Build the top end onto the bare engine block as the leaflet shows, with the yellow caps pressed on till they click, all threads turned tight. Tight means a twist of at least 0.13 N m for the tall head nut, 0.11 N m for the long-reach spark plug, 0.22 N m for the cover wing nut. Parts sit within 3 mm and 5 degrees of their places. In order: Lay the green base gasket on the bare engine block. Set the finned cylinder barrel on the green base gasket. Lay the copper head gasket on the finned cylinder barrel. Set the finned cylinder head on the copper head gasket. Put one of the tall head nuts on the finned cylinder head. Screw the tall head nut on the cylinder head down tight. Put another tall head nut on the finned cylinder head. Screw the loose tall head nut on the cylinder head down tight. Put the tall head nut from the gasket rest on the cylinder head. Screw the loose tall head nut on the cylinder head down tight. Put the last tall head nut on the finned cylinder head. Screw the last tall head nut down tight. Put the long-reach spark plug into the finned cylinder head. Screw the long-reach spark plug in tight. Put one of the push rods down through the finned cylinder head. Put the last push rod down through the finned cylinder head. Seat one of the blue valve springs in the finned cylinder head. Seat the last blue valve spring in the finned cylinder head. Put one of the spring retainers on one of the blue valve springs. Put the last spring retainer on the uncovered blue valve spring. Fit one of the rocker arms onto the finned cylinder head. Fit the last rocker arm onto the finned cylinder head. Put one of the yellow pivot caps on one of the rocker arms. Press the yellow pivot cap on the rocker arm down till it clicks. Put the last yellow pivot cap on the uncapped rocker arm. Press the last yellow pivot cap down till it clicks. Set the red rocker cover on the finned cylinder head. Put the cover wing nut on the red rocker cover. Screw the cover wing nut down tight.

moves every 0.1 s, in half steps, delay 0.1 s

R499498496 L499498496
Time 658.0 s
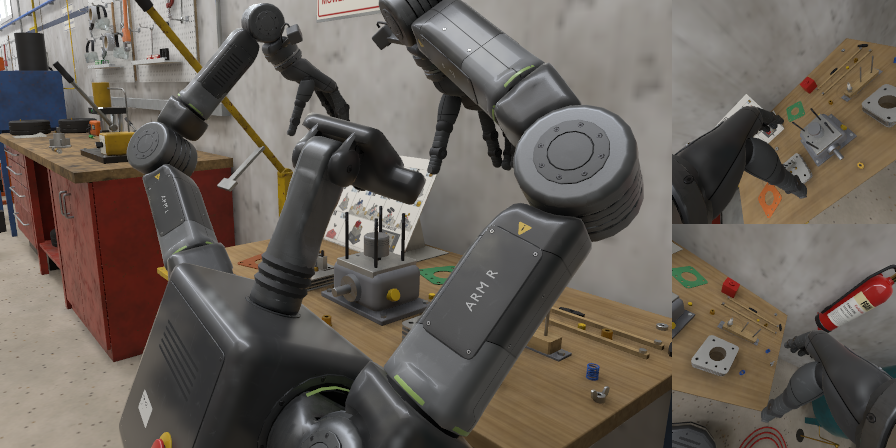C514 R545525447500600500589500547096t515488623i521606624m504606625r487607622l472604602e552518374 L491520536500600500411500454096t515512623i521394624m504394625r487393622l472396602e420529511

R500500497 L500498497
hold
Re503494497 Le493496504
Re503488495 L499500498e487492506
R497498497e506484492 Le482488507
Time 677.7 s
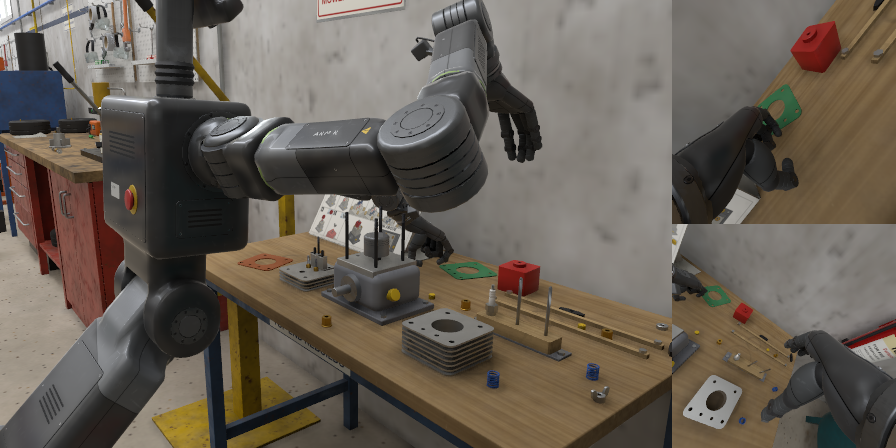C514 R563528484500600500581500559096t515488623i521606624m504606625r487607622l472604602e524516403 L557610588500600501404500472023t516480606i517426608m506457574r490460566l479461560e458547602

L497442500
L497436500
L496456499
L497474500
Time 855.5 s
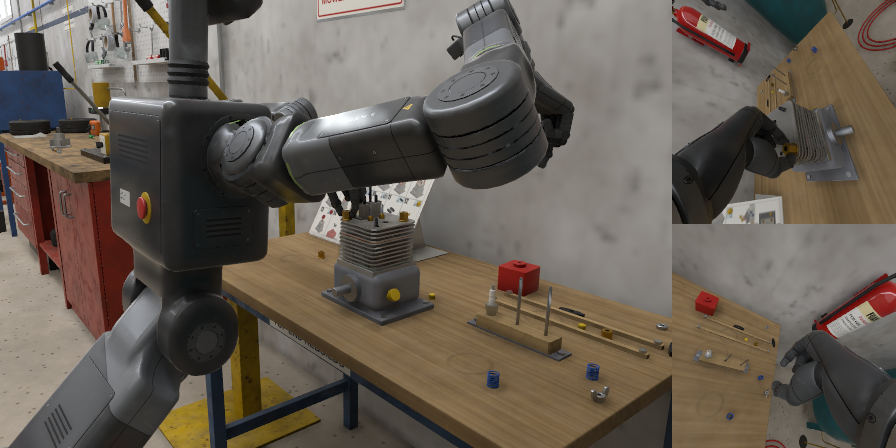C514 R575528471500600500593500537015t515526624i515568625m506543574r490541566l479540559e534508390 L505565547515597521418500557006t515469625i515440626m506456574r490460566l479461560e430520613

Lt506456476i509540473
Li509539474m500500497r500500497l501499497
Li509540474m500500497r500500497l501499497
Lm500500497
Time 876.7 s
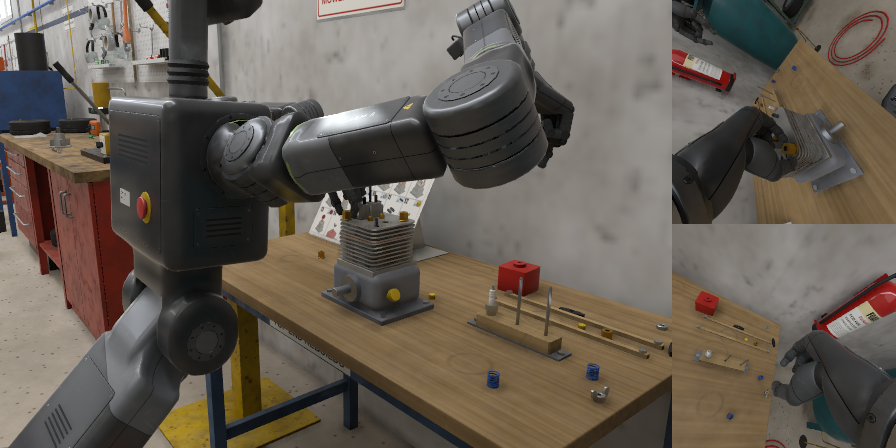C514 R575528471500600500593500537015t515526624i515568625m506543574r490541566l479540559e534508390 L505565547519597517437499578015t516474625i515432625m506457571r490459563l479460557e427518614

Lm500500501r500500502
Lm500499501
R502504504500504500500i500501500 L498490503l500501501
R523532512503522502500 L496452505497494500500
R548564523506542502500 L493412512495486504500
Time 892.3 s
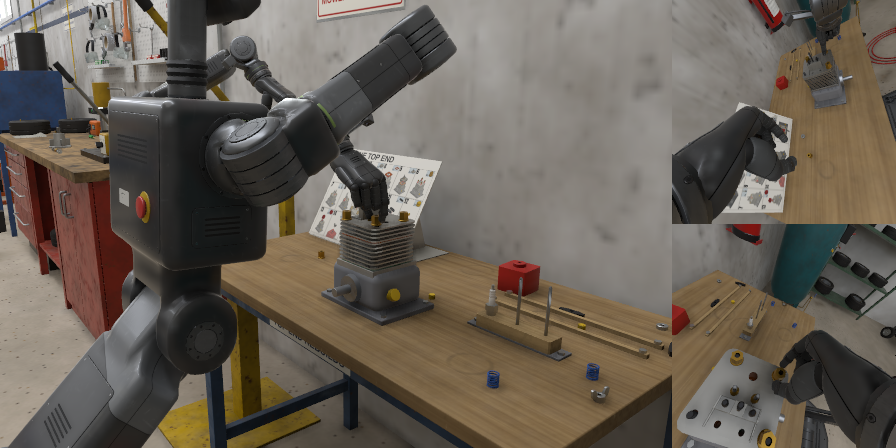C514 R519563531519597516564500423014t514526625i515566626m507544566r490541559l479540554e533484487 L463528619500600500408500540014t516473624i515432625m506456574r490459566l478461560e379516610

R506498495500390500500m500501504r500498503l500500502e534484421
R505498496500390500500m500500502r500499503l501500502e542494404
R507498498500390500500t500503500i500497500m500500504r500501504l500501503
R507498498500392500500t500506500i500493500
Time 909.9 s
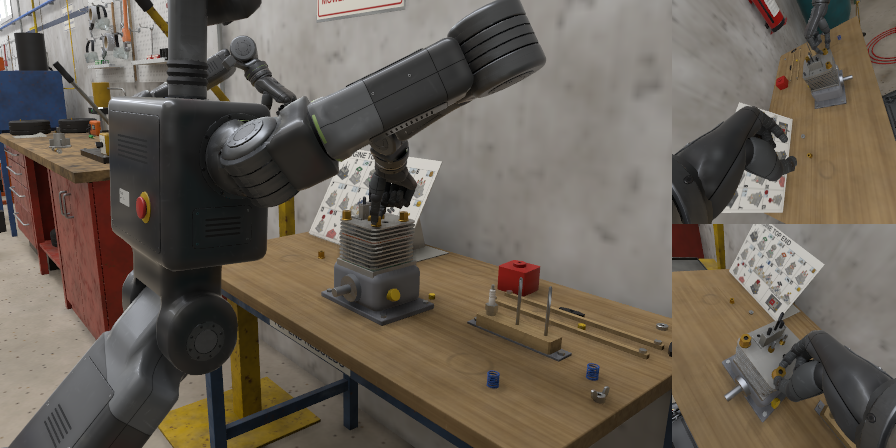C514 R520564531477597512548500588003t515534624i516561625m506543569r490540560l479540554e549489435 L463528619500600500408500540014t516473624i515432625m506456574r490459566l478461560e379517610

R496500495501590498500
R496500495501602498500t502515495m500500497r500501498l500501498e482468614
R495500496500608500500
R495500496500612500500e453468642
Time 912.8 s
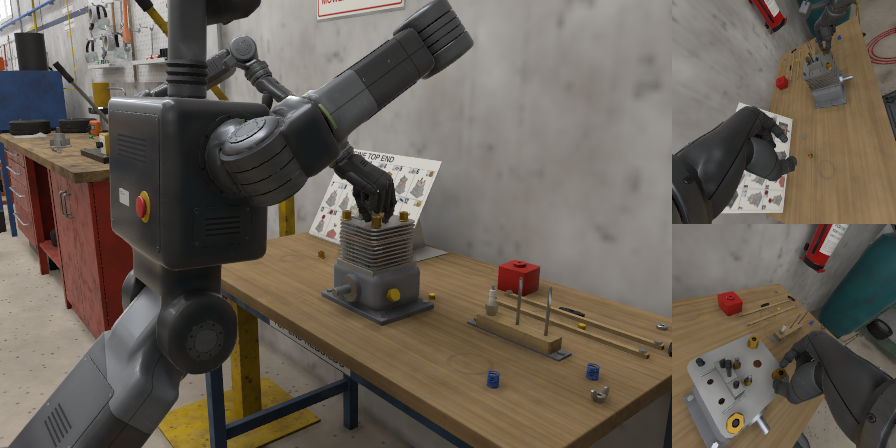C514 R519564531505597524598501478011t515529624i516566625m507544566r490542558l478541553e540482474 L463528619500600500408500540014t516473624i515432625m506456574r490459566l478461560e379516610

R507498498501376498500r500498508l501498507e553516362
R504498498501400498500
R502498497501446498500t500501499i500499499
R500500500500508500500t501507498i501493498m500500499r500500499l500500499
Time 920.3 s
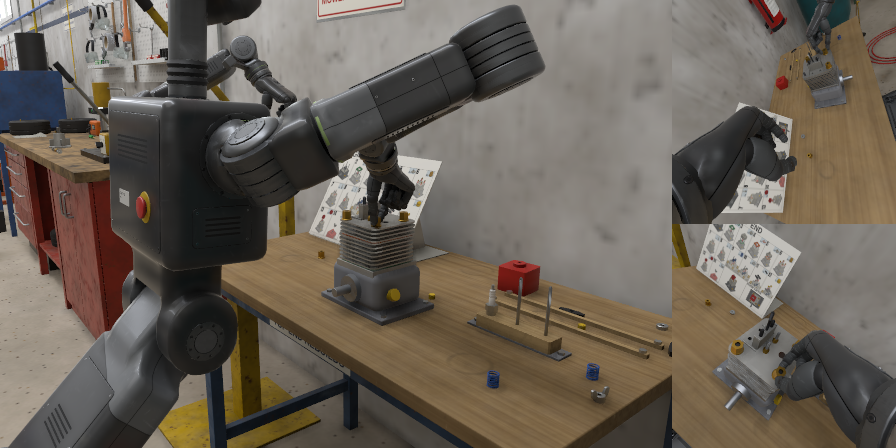C514 R520564531481597517565500576002t512535624i516560625m507545562r490542556l478542551e550490439 L463528619500600500408500540014t516473624i515432625m506456574r490459566l478461560e379516610

R502498497500526500500
R502498497500526500500e494486528
R502498497498526499500
R501498498498522499500
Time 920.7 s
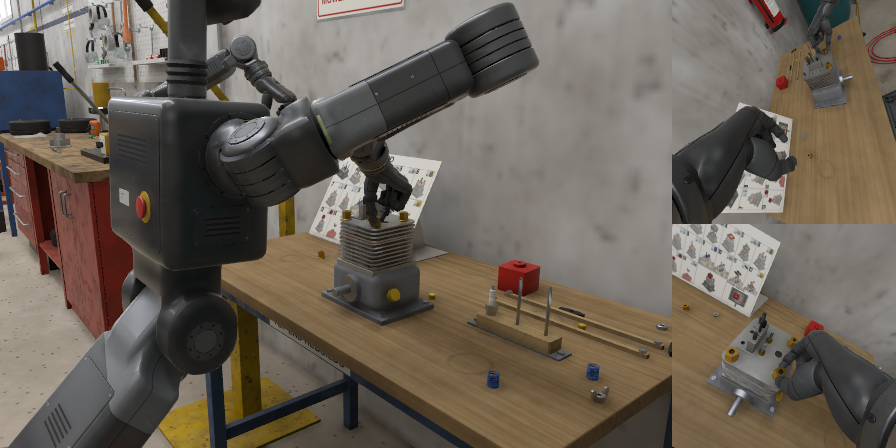C514 R520564531484597520577500563002t512536624i516560625m507545562r490542556l478542551e550489443 L463528619500600500408500540014t516473624i515432625m506456574r490459566l478461560e379516610

R501498498500514500500t511542476
R502498497
hold
hold
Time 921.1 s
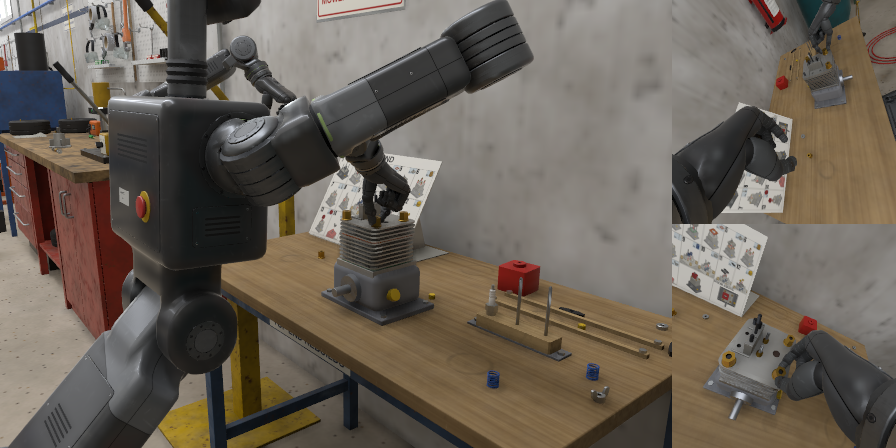C514 R520564531485597521582500557002t513535624i516560625m507545562r490542556l478542551e549487447 L463528619500600500408500540014t516473624i515432625m506456574r490459566l478461560e379516610

hold
R501498498498510499500
R500498497500520500500
R500498497500526500500
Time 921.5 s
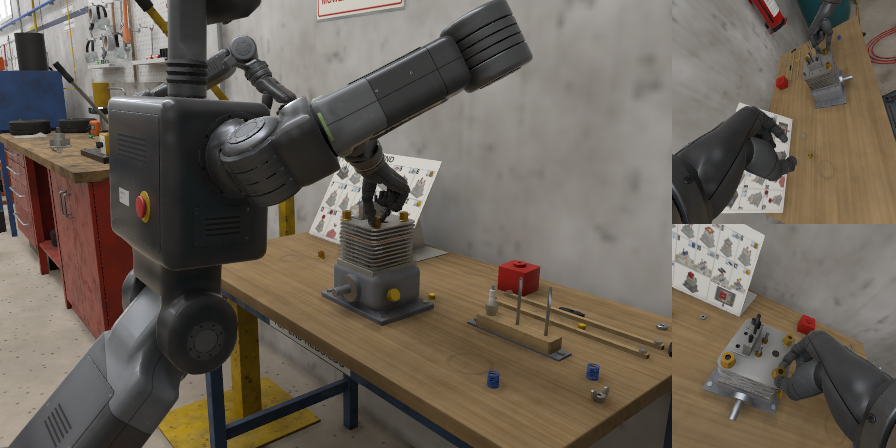C514 R520564531487597521585500553002t514535624i516560625m507545562r490542556l478542551e549487448 L463528619500600500408500540014t516473624i515432625m506456574r490459566l478461560e379516610

R500498497500526500500
R500498497500526500500
R500498497500526500500
R500498497500526500500
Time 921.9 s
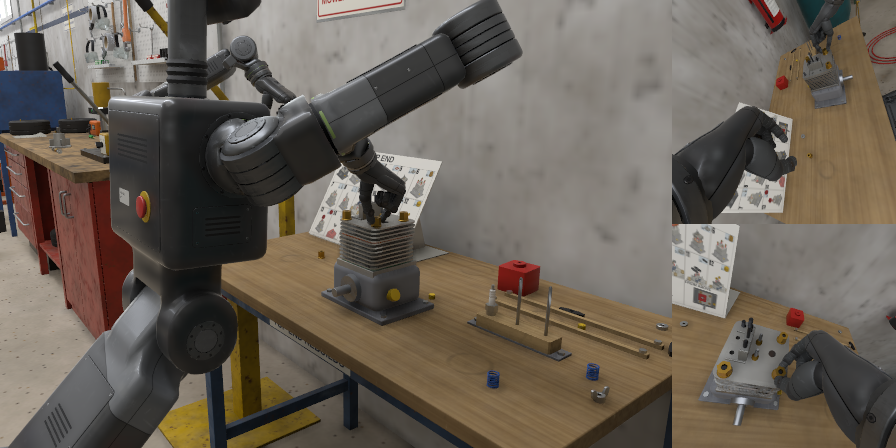C514 R519564531490597524593500537002t514535624i516560625m507545562r490542556l478542551e548486454 L463528619500600500408500540014t516473624i515432625m506456574r490459566l478461560e379516610

R500498497498526499500
R498498499498526499500e484486538
R498498499501526498500
R500498497501524498500
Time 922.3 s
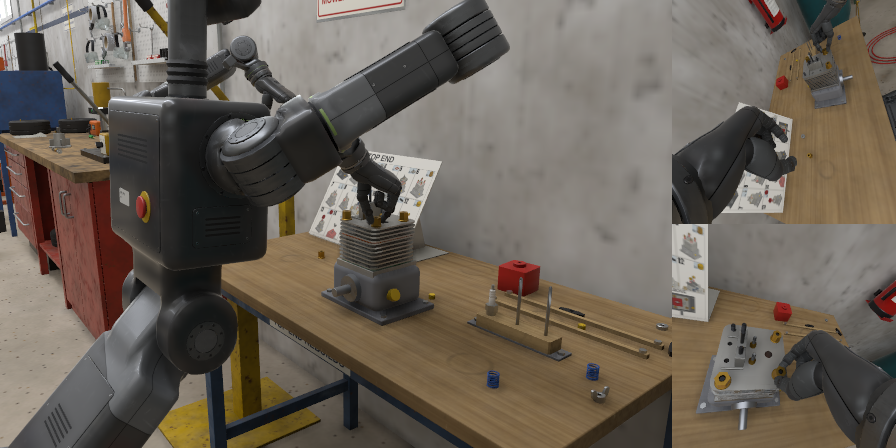C514 R519564531496597525599500517002t513535624i516560625m507545562r490542556l478542551e545484463 L463528619500600500408500540014t516473624i515432625m506456574r490459566l478461560e379516610

R500498497500526500500
R500498497500526500500t511542476i509461476
R498498499500524500500
R501498498500514500500
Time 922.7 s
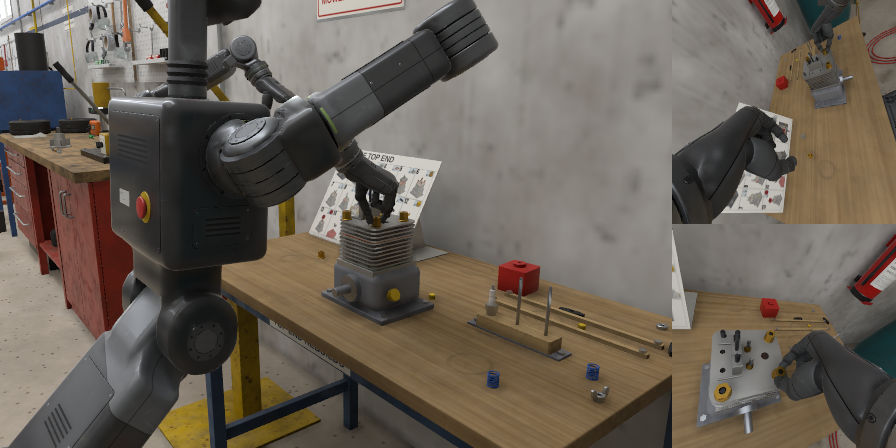C514 R519565531500597525600500501002t514535624i516560625m507545562r490542556l478542551e543483468 L463528619500600500408500540014t516473624i515432625m506456574r490459566l478461560e379516610

R501498498500506500500
hold
hold
hold
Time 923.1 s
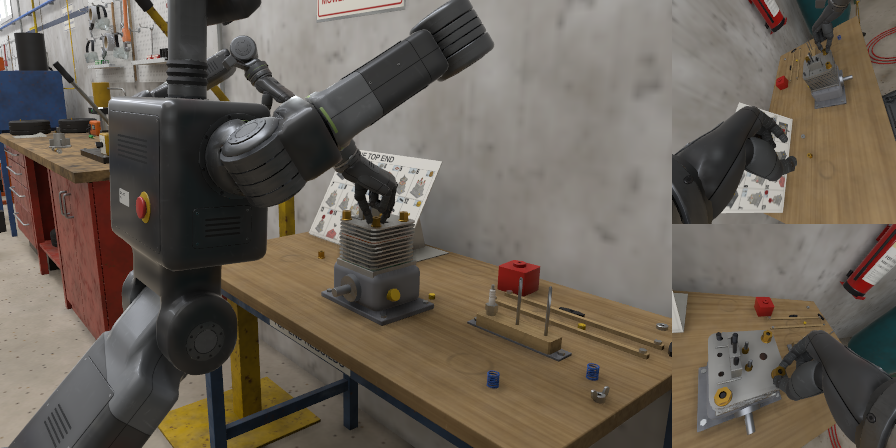C514 R519565530501597525600500496002t516535624i516560625m507545562r490542556l478542551e542483470 L463528619500600500408500540014t516473624i515432625m506456574r490459566l478461560e379516610

R500498500500528500500
R497498500500558500500e471494558
R496498502500574500500
R498498503500574500500
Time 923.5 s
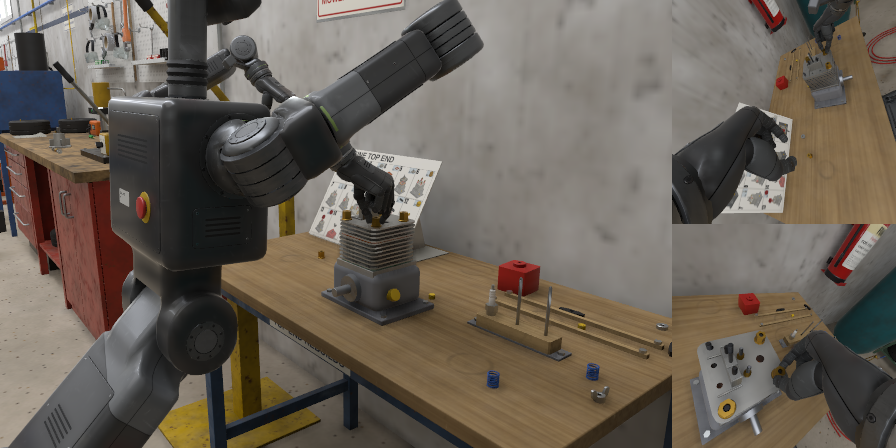C514 R519565531507597524596500471002t516535624i516560625m507545562r490542556l478542551e540483475 L463528619500600500408500540014t516473624i515432625m506456574r490459566l478461560e379516610

R498498503500574500500
R499498502500572500500
R499498502500546500500
hold
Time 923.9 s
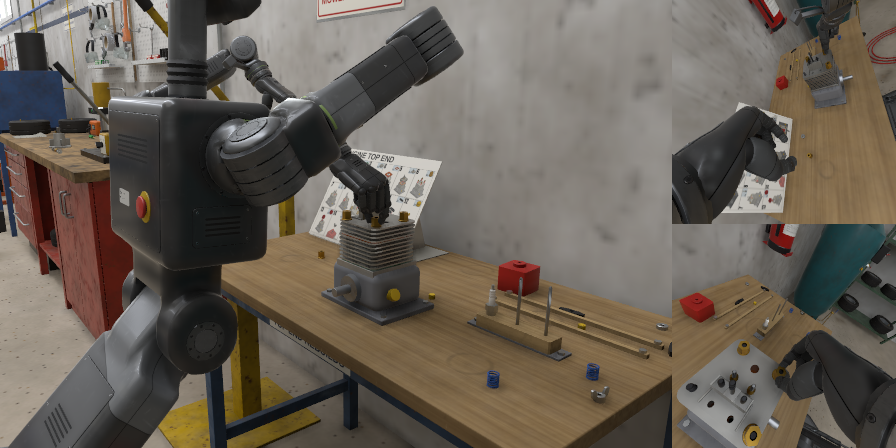C514 R519565531518597517571500429002t511536624i516560625m507545562r490542556l478542551e535485486 L463528619500600500408500540014t516473624i515432625m506456574r490459566l478461560e379516610

hold
Rt515541476i509460475
hold
R500498497
hold
R500498497500506500500
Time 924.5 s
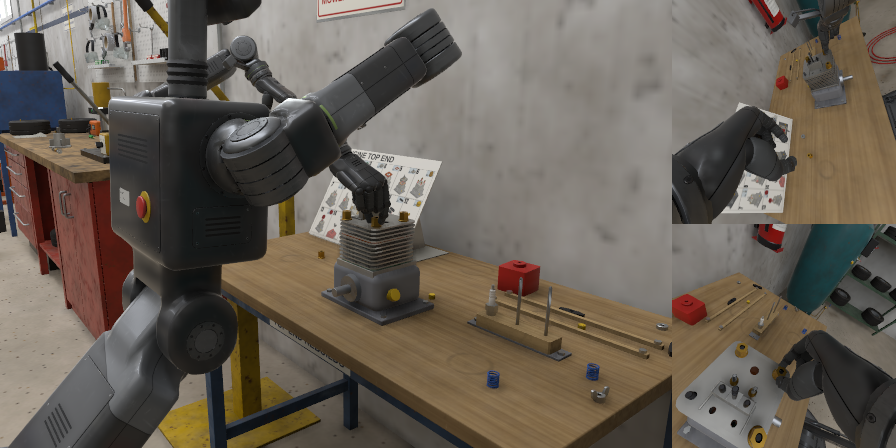C514 R519565531518597517569500427002t511536623i516561625m507545562r490542556l478542551e534485487 L463528619500600500408500540014t516473624i515432625m506456574r490459566l478461560e379516610

R500498497500516500500
R498498499500522500500
R498498499500524500500t516541476i509460475
R498498499501524498500
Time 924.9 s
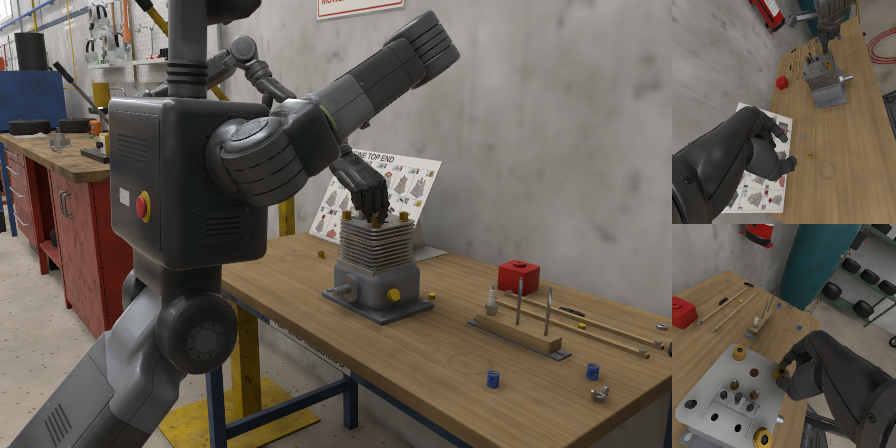C514 R519565531520597515561500421001t511537623i516561625m507545562r490542556l478542551e534486488 L463528619500600500408500540014t516473624i515432625m506456574r490459566l478461560e379516610

R500498497501524498500
R498498499500524500500
R500498500500524500500
R498498499500524500500t517541476i509460476
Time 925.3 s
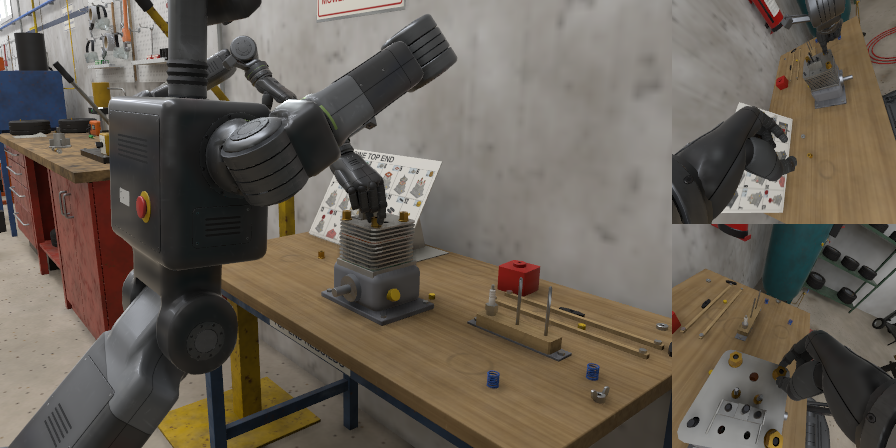C514 R519565531523597512547500412001t511537623i516561625m507545562r490542556l478542551e533487490 L463528619500600500408500540014t516473624i515432625m506456574r490459566l478461560e379516610

R498498499500524500500
R498498499500518500500
R500498497500510500500t519541476
hold
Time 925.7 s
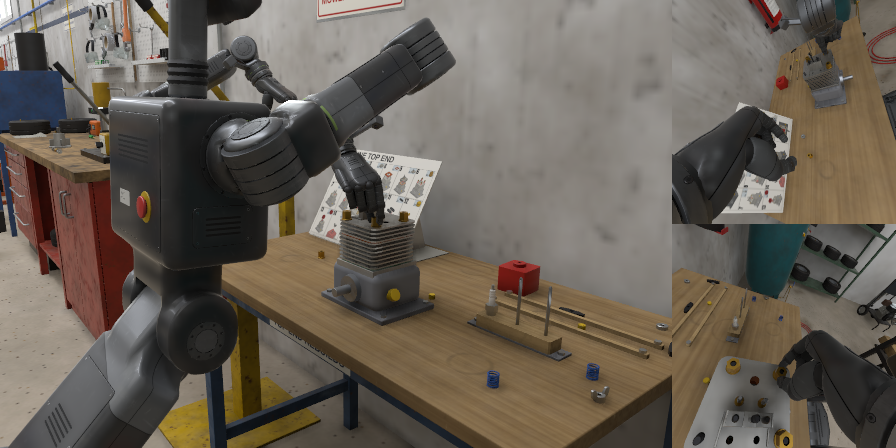C514 R519565532524597508535499406001t510537623i516561625m507545562r490542556l478542551e533488492 L464528619500600500408500540014t516473624i515432625m506456574r490459566l478461560e379516610

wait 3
R497498498
hold
hold
Rt511523491i503478491
Rt500499500i500499500
Ri500501500
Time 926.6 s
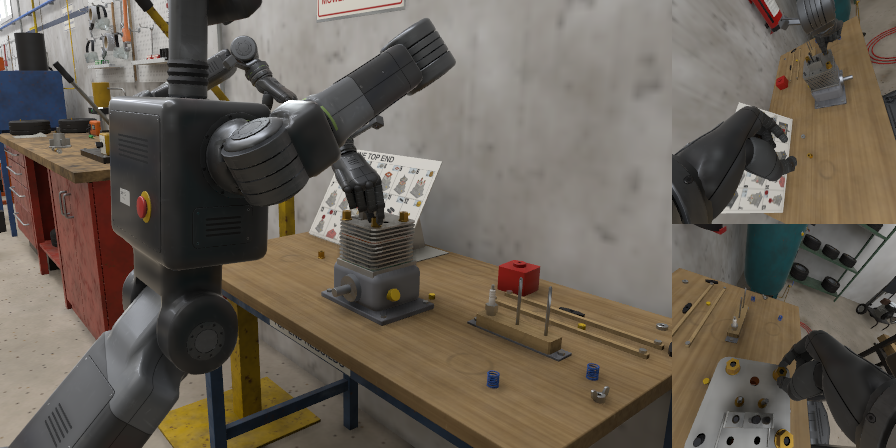C514 R519564532524597508534499406002t509537623i516561625m507545562r490542556l478542551e533488492 L464528619500600500408500540014t516473624i515432625m506456574r490459566l478461560e379516610

Rt501499500i500501500
Rt501498500i500501500
R500498497t501498500i500501500
Rt503491500i500505499m500499504r500500503l501498502
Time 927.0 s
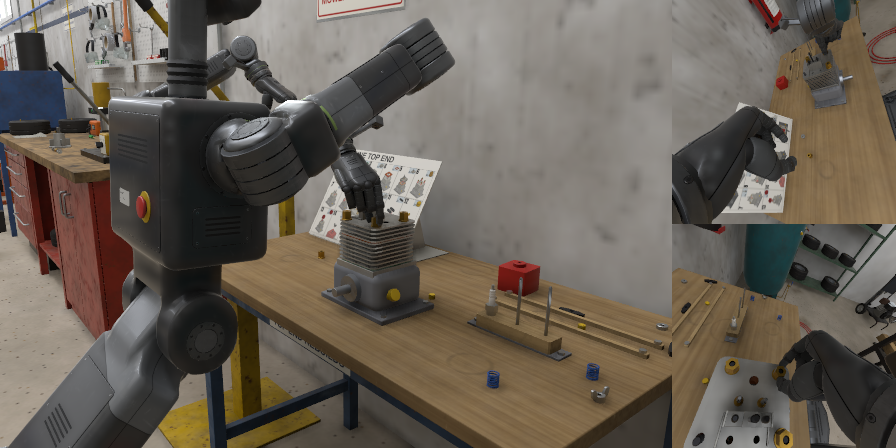C514 R519564532524597508534499406006t510534623i516565626m507545562r490542556l478542551e533489492 L463528619500600500408500540014t516473624i515432625m506456574r490459566l478461560e379516610

Rt503492501i499506499m500499506r500499504l501498503
Rt503494501m500500506r500497504l501498506
Rt502498501i499500500m500500506r500499505
Rt502500500i500497500m500500506r500499505l500499503
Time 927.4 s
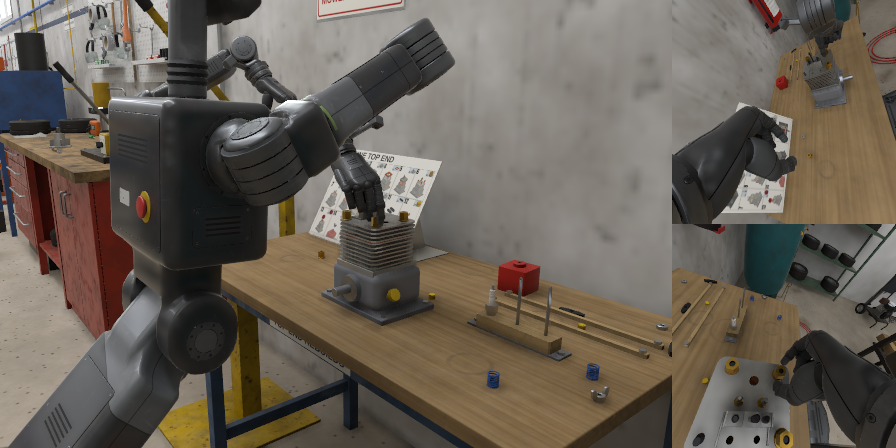C514 R519564532524597508534499406016t513526624i515571625m507544569r490540561l479539556e533489492 L463528619500600500408500540014t516473624i515432625m506456574r490459566l478461560e379516610

Rm500499504r500500504l500500502
Rm500500502l500500502
Rm500500501r500500502
Rr500500501
R500494497 L502504497500496500500t500501500i500499500
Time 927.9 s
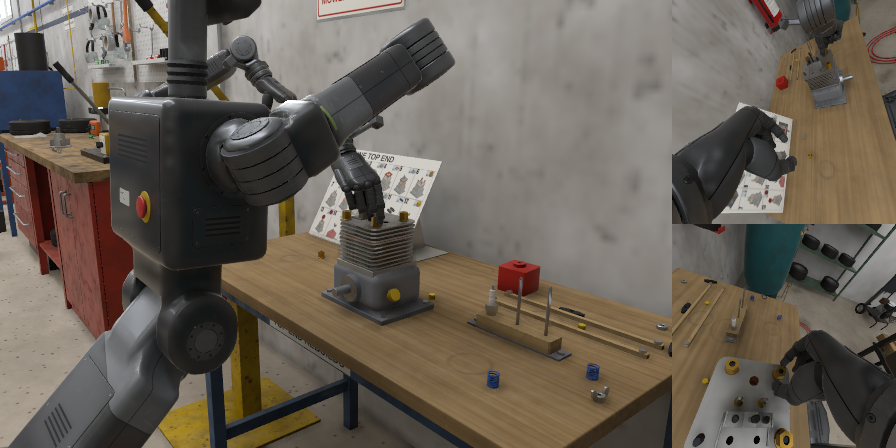C514 R519564532524597508534499406014t514527624i515568625m507543574r490540566l478539559e533488492 L463528619500600500408500540014t516473624i515432625m506456574r490459566l478461560e379516610

R500476497 L515538504496476502500
R502456494502498501500e491468486 L528576509492454504500
R520440477500484503500e490440457 L535598514489442502500
R538436456499470504500e505436426 L538600513490440500500
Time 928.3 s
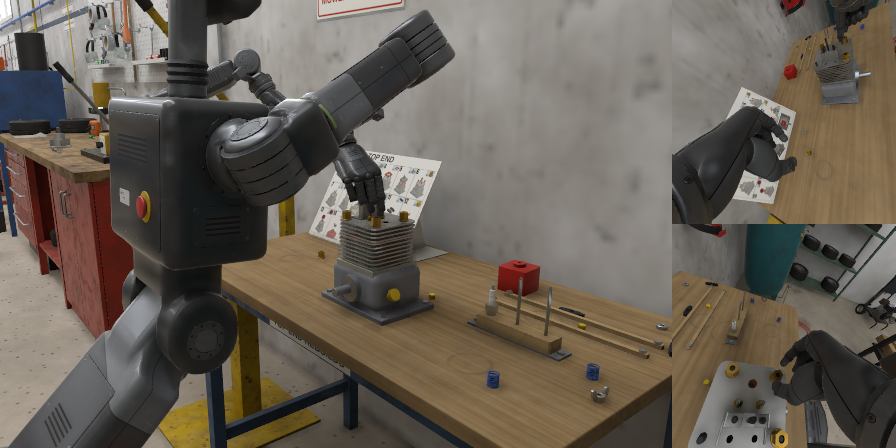C514 R520557530523597509538500407014t514527624i515568625m507543574r490540566l478539559e532482487 L468541621499600495401500514015t515474624i515431625m506456574r490459566l478461560e376519609

R556444435495456506500e525450399 L536600512490440500500
R567454423494446508500e525454379 L537600510491438498500
R573464420494442508500e525470369 L536602512491438496500
R570466423494442505500e528488359 L535602514491440496500
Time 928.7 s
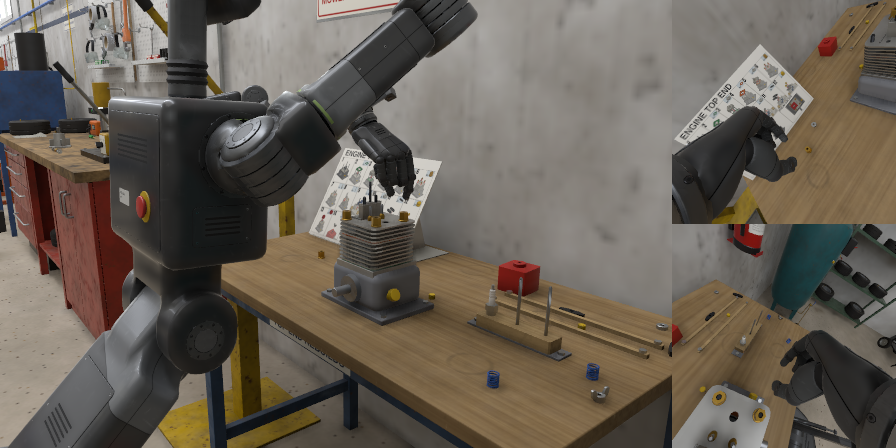C514 R531548518515598513563500423014t514527624i515568625m507543574r490540566l478539559e536474470 L475559623502599489403499478015t515474624i515431625m506456574r490459566l478461560e375522609

R570464423492442504500e529508352 L536602515489438494500
R572466424491442506500e524526348 L538602513490438493500
R573466422491442506500e515540344 L536602512493440492500
R572466421490442503500e503554345 L534600511493442492500
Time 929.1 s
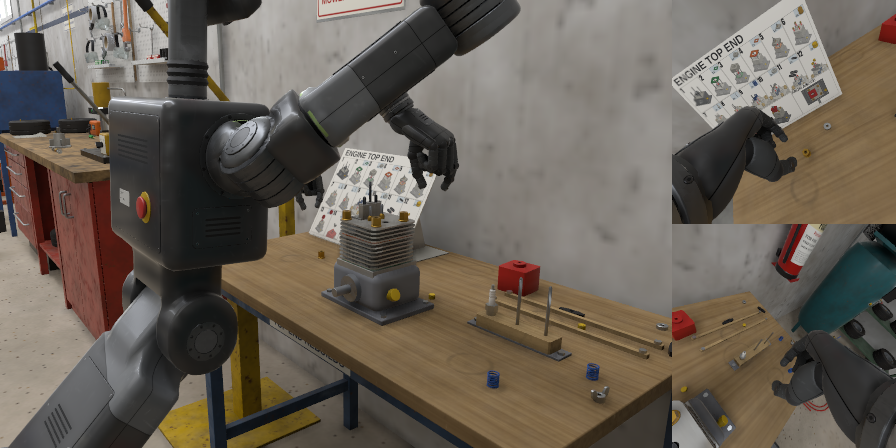C514 R545542503505599512589501455014t514527624i515568625m507543574r490540566l478539559e541475440 L483580626512598484421500439015t515474624i515431625m506456574r490459566l478461560e378525610

R570466423490442500500e497572353 L530594510495448494500
R569466424490442500500 L524584508496458495500
R572466424490442500500 L514566505498474496500
R569466424490442500500 L506548502
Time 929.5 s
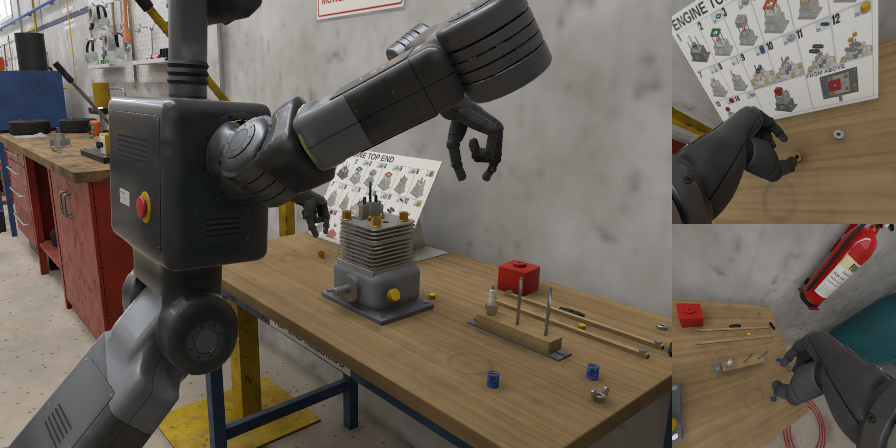C514 R559535487500600507600500493014t514527624i515568625m507543574r490540566l478539559e541489410 L489599628521597485444499417015t515474624i515431625m506456574r490459566l478461560e387530613

R563470430491446498500 L500526500501496498500
R554474438492452497500
R542478454492462497500
R531482466494472498500
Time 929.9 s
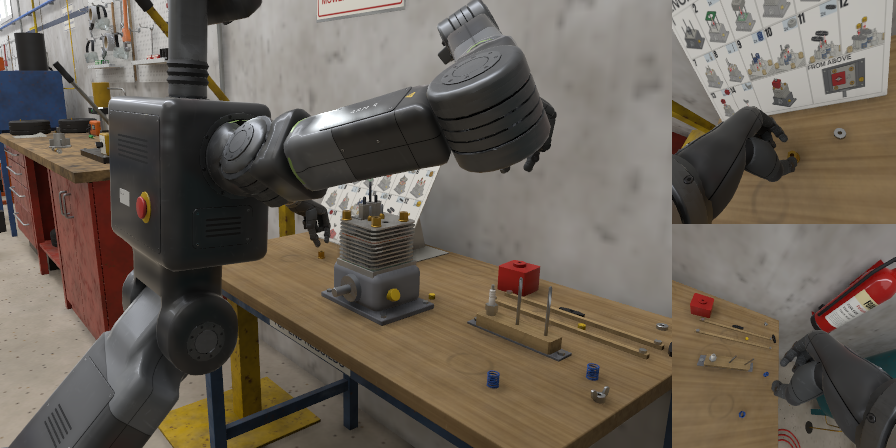C514 R572529474499600501596500529014t514527624i515568625m507543574r490540566l478539559e536505393 L489604628522597486447500415015t515474624i515431625m506456574r490459566l478461560e389533613

R516490482497486498500
hold
hold
R499498502500500500500
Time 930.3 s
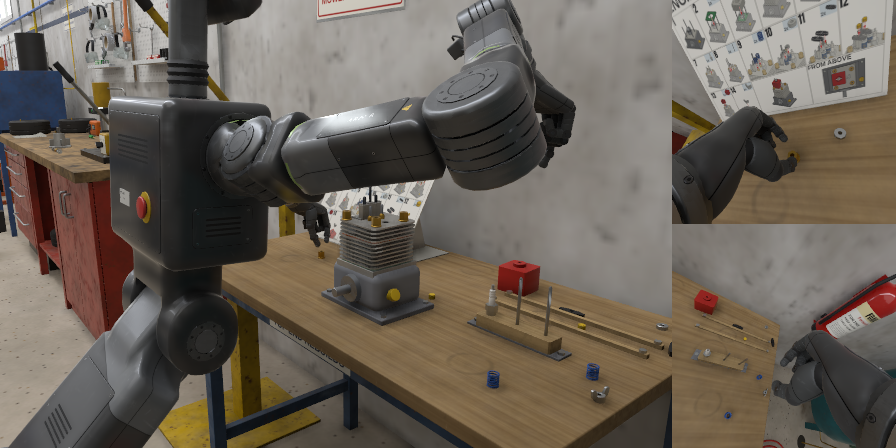C514 R575528470500600500593500538014t514527624i515568625m507543574r490540566l478539559e534508390 L489604628522597486447500415015t515474624i515431625m506456574r490459566l478461560e389533613

hold
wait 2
R499500502 L500500503
hold
hold
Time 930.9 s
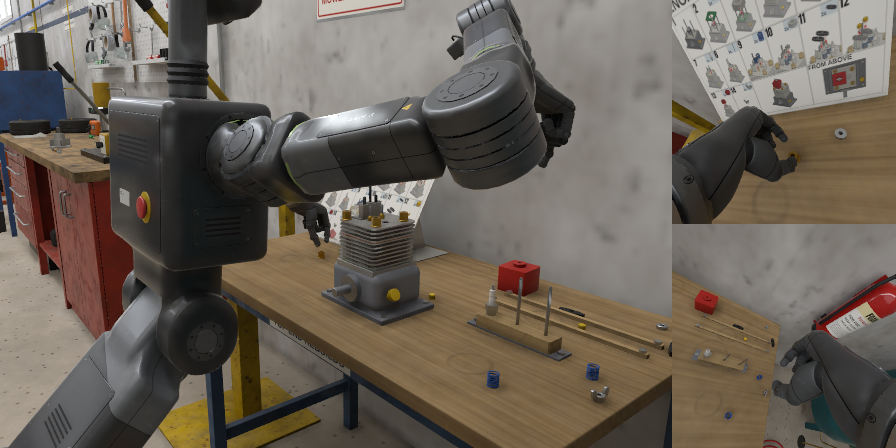C514 R575528471500600499593500538014t514527624i515568625m507543574r490540566l478539559e534508390 L489604629522597486447500415015t515474624i515431625m506456574r490459566l478461560e389533613

R499498502
hold
hold
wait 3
L495516496500502500500
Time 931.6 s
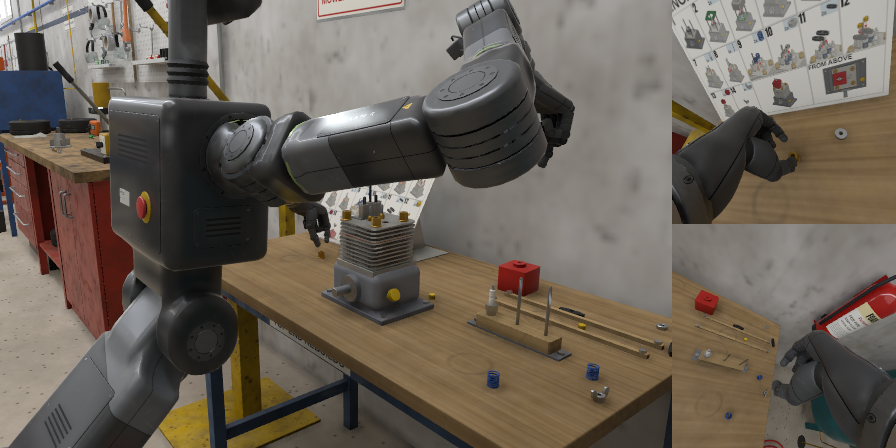C514 R575528471500600499593500538014t514527624i515568625m507543574r490540566l478539559e535508390 L489604629522597486447500415015t515474624i515431625m506456574r490459566l478461560e390533613

L493532492
L495536494
L497528498
L498516499
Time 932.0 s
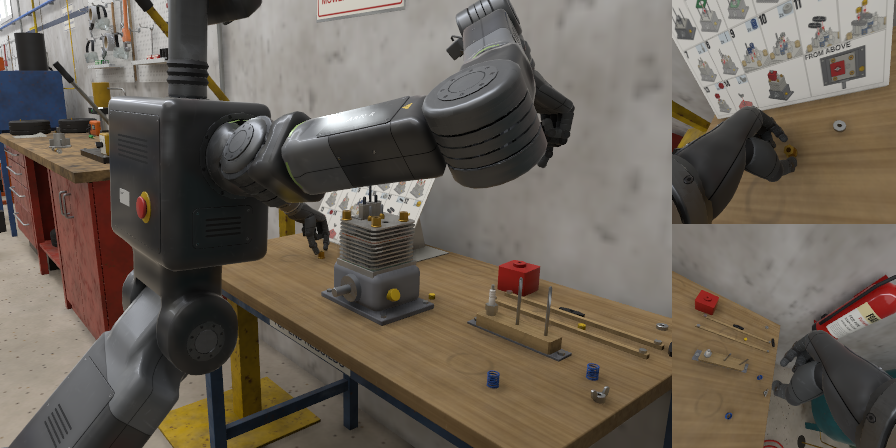C514 R575528471500600499593500538014t514527624i515568625m507543574r490540566l478539559e535508390 L488610628522597486446500416015t515474624i515431625m506456574r490459566l478461560e390535613

hold
hold
L500498500t500497500i500503500
Lt500495500i500505500
hold
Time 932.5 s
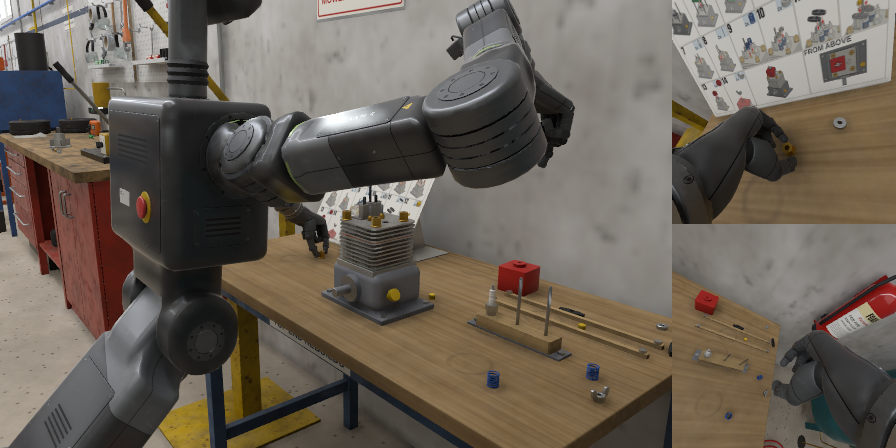C514 R575528471500600500593500538014t514527624i515568625m507543574r490540566l478539559e535508390 L488611628522597486446500416012t516472624i515434625m506456574r490459566l478461560e390536613

Lt500496500i500505500
Lt499496500i500505500
Lt499496500i500505500
Lt500498500i500502500
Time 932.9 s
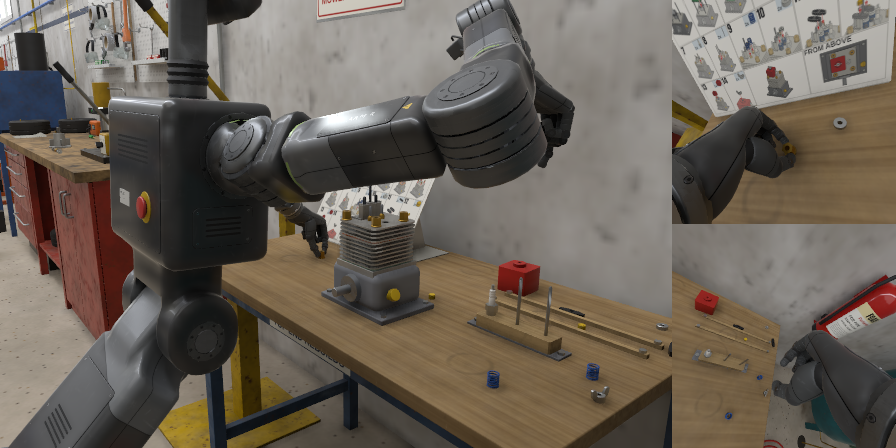C514 R575528471500600499593500538014t514527624i515568625m507543574r490540566l478539559e535508390 L488611628522597486446500416006t515468624i515438626m506456574r490459566l478461560e390536613

Lt501495498i501507498m500500499l501500499
Lt501488496i502513495m500500497r500500497l501500497
Lt502483494i503517493
Li503516494m500500497r500500497l501500497
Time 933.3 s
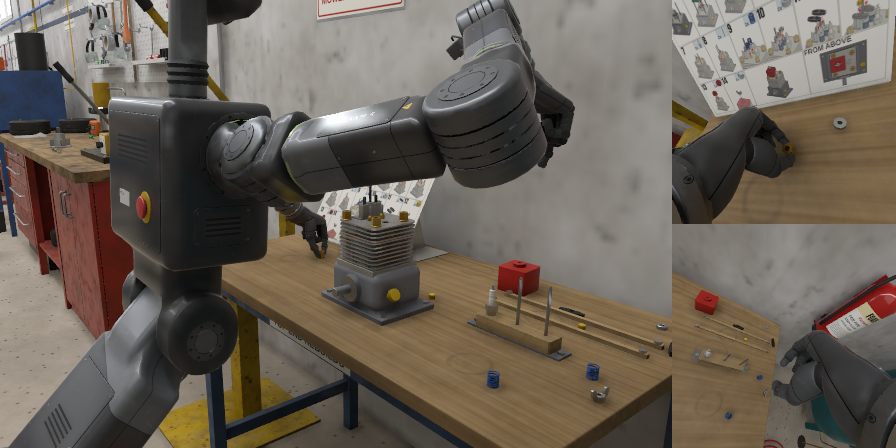C514 R575528471500600499593500538014t514527624i515568625m507543574r490540566l478539559e535508390 L488611628522597486446500416004t515467624i516440625m506456572r490459564l479461558e390536613

Lt502483494m500500497r500500497l501499497
Lm500500497
Lm500500497r500500497l500500498
Lm500500497r500500497l500500498
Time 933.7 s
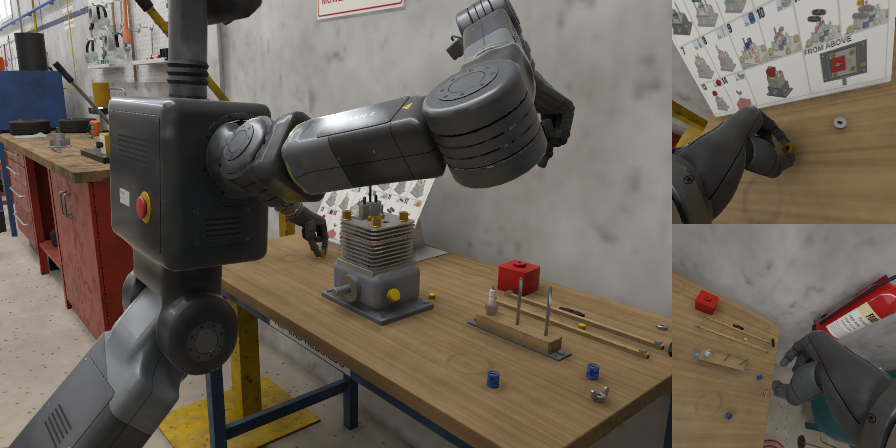C514 R575528471500600499593500538014t514527624i515568625m507543574r490540566l478539559e535508390 L488611628522597486446500416003t515467624i516440625m506456569r490460561l479460555e390536613

hold
L500496500m500500497r500499498l500499498
L500490500
L500482500m500500497r499499498
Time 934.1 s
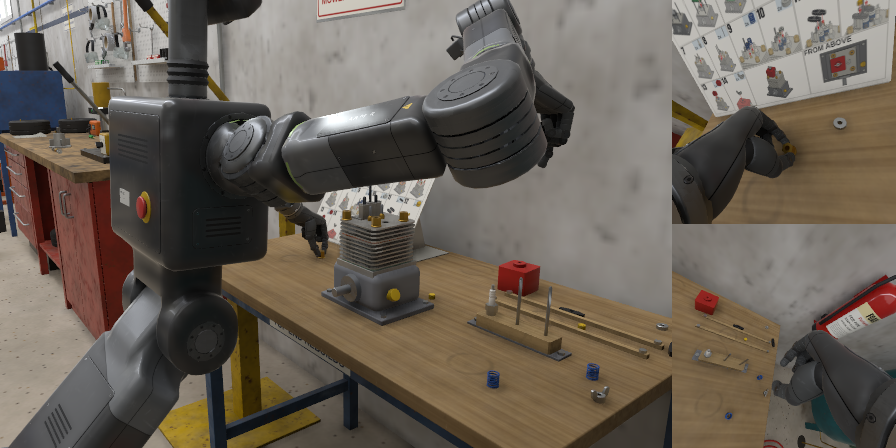C514 R575528471500600499593500538014t514527624i515568625m507543574r490540566l478539559e535508390 L488611628522597486446500416004t515467624i516440625m507456565r490459558l479460552e390536613

L500476500
L500476500m500499498r499499499l500499499
L497476500
L506462489e499482502
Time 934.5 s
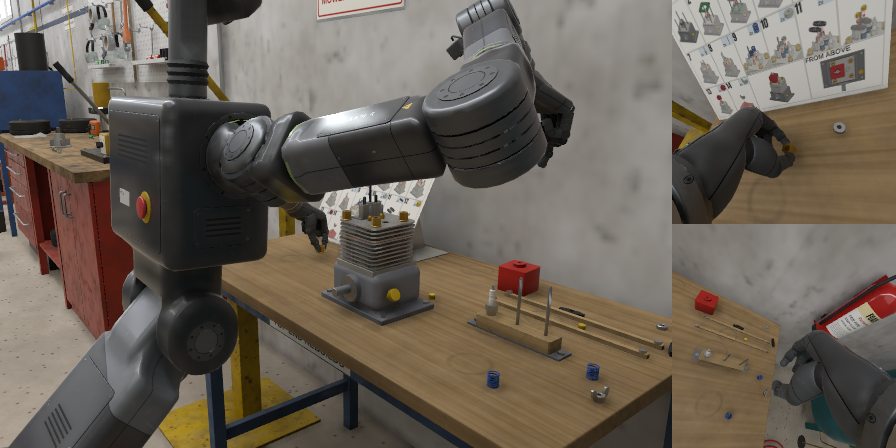C514 R575528471500600499593500538014t514527624i515568625m507543574r490540566l478539559e535508390 L488607628522597486446500416004t515467624i516440625m507455563r490458556l478459551e389535613

L517436468500502500500
L532422444
L540424427500504500500
L544430418500504500500
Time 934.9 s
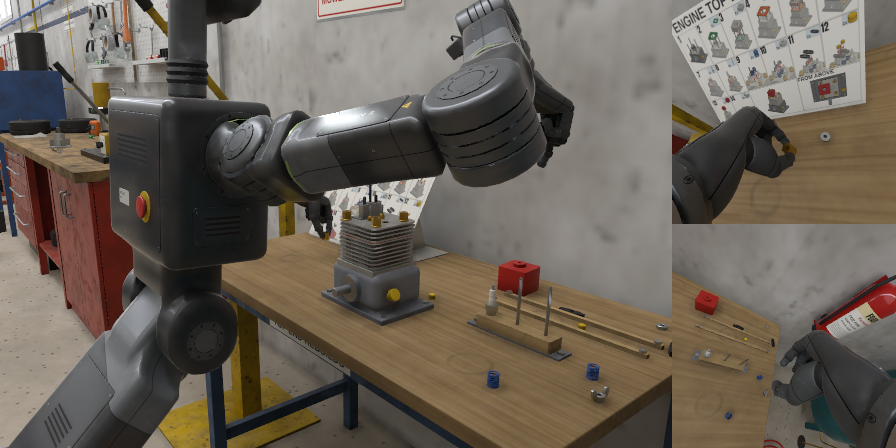C514 R575528471500600499593500538014t514527624i515568625m507543574r490540566l478539559e535508390 L492595620522597486445500416004t515467624i516440625m507455563r490458556l478459551e390531613

L546434415499504502500e554484511
L546436415499504502500e564480511
L548434416500504500500
L546434415500504500500
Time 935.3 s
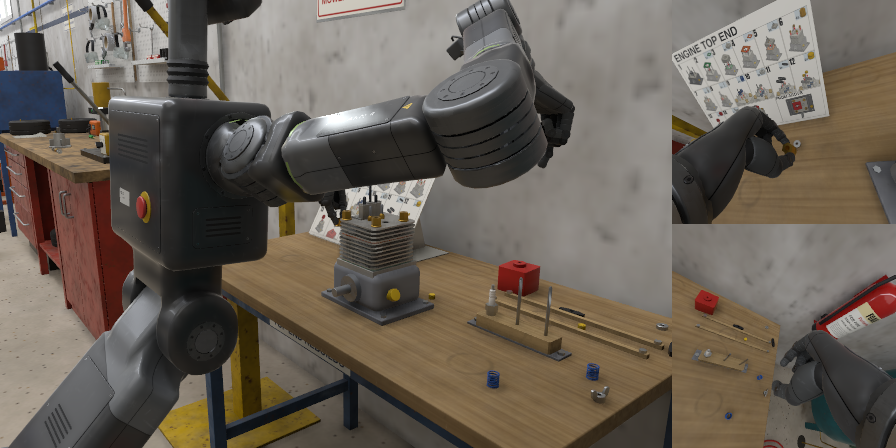C514 R575528471500600499593500538014t514527624i515568625m507543574r490540566l478539559e535508390 L502581603521597485443500418004t515467624i516440625m507455562r490458556l478459551e400528615

L545434416500504500500
L546436415500506500500
L546436415e591466488
L545434416498504499500e586460485
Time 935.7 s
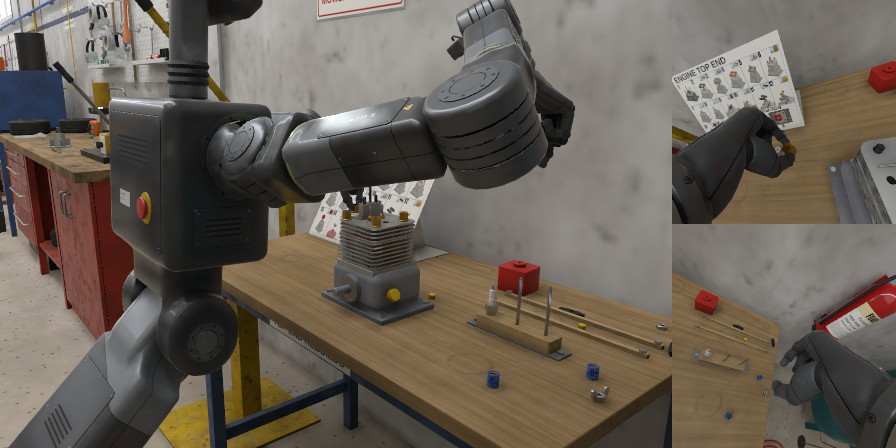C514 R575528471500600499593500538014t514527624i515568625m507543574r490540566l478539559e535508390 L513567584520597485440500420004t515467624i516440625m507455562r490458556l478459551e421523615

L545434416500504500500e588456479
L543442420499504502500
L540448423500504500500
L530472440t503484495r500499499l500499500
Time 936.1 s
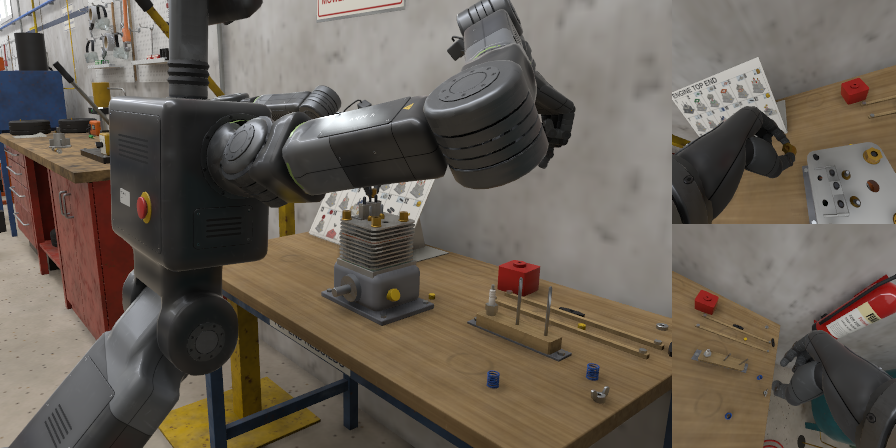C514 R575528471500600499593500538014t514527624i515568625m507543574r490540566l478539559e535508390 L521556569520597484438500421004t515467624i516440625m507455562r490458556l478459551e435516611

L518504466498502499500
L506520489
L498514499
hold
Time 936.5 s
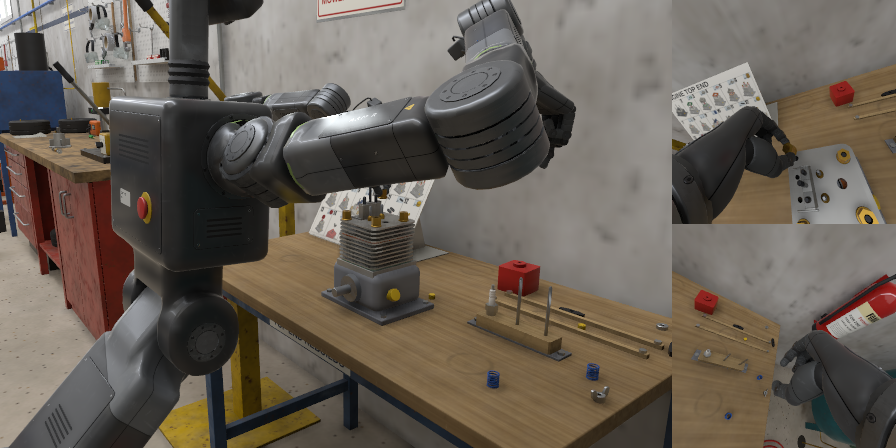C514 R575528471500600500593500538014t514527624i515568625m507543574r490540566l478539559e535508390 L524557562520597483438499422004t516467624i516440625m507455562r490457556l478458551e444516608

hold
hold
hold
hold
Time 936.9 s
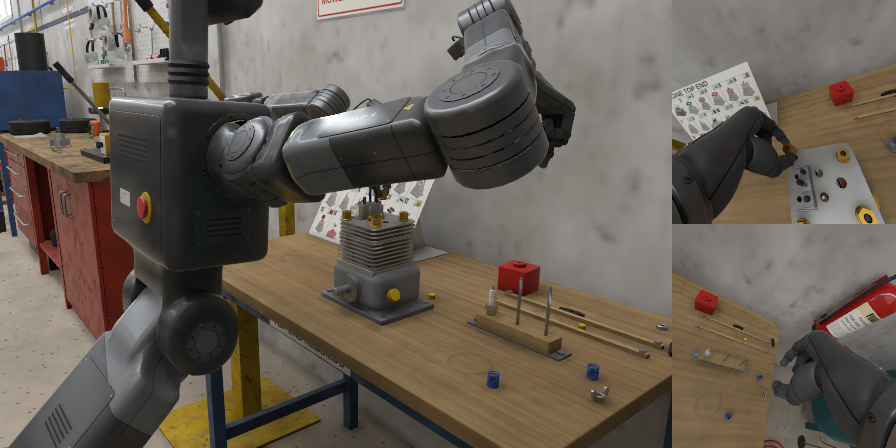C514 R575528471500600500593500538014t514527624i515568625m507543574r490540566l478539559e535508390 L524557562520597483437499422004t516467624i516440625m507455562r490457556l478458551e444516608

L496498502
L496498502
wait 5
L496508499503500500500
L492518497
